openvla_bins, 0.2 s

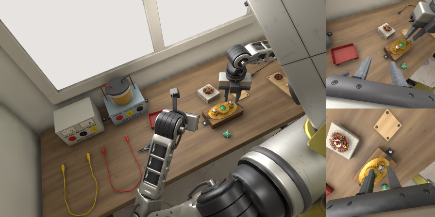R 278 -41 823, 15 62 77, 97 6 -24, 31. L 89 27 725, 36 -8 93, 92 18 -34, 48. Base. Camera 737, -16 -62 -77

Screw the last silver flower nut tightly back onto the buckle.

125 109 107 136 76 100 72 170 136 131 131 142 146 111 128 128 128
